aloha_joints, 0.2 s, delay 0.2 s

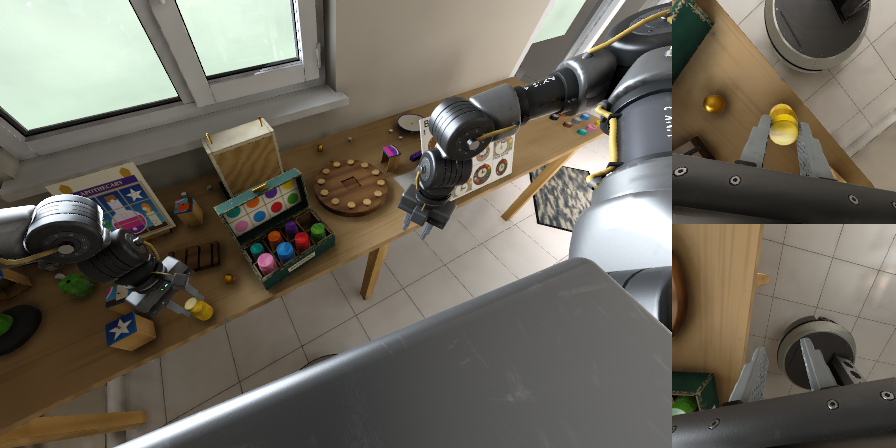R joints 109 51 -128 133 -66 -6 -138, 380 -339 139, 0 0 -100, -83 -56 0, 39. L joints 91 40 -115 116 -61 2 -152, 407 235 80, -16 -16 -97, -70 72 0, 30. Torso joints 733. Base. Head -20 54. Camera 119 -25 659, 55 -20 -81, -34 -94 0
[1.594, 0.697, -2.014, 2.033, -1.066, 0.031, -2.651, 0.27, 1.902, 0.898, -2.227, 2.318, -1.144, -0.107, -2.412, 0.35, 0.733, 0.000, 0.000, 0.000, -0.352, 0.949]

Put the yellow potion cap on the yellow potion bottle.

[1.607, 0.606, -2.044, 2.152, -1.146, -0.200, -2.457, 0.00, 1.903, 0.898, -2.227, 2.318, -1.144, -0.108, -2.410, 0.35, 0.733, 0.000, 0.000, 0.000, -0.350, 0.949]
